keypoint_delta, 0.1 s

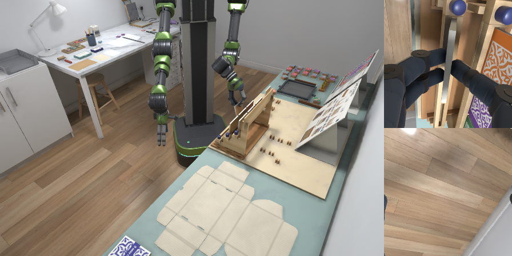R -171 873 1054, 0 98 -19, -7 -19 -98, 126, tips 0 -75 146, 12 74 147, -12 74 147. L 235 772 1196, 19 96 -19, 79 -26 -55, 1, tips 0 10 145, 12 -9 147, -12 -9 146. Base. Camera 914, -2 61 79, 100 3 0

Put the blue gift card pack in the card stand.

R500500500500500500500500500 L509502483500503511507500506t500492497i500507497m500506498 B500500500
